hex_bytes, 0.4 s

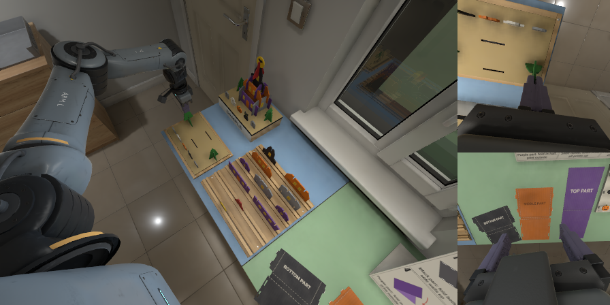R 415 583 -205, 0 100 0, 68 0 -74, 94. L -200 713 592, 0 100 0, -56 0 83, 3. Base. Head 47 63. Camera 837, 0 89 46, 100 0 0

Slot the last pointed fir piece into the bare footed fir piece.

8008008008008008000008067F9877800800800FFF800800800800800
